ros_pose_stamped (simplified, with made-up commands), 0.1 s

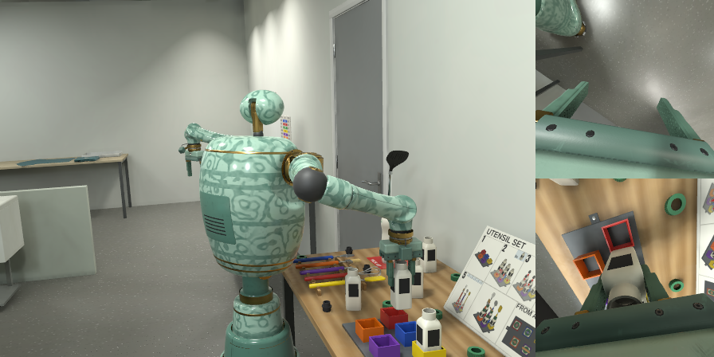R 86 -572 964, 1 1 -100, 83 -55 1, 49. L 195 677 1147, 0 0 -100, 0 100 0, 110. Base. Camera -1054 -1354 1502, 63 76 -16, 76 -65 -5
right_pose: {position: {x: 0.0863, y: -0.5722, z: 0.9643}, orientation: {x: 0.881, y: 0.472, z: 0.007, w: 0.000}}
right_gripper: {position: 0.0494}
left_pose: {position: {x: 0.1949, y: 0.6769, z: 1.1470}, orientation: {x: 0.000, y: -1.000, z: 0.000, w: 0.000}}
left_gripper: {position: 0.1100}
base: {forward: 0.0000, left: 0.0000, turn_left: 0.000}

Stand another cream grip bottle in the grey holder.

right_pose: {position: {x: 0.0610, y: -0.6117, z: 0.9560}, orientation: {x: 0.873, y: 0.488, z: 0.002, w: 0.004}}
right_gripper: {position: 0.0394}
left_pose: {position: {x: 0.1951, y: 0.6770, z: 1.1469}, orientation: {x: 0.000, y: -1.000, z: 0.000, w: 0.000}}
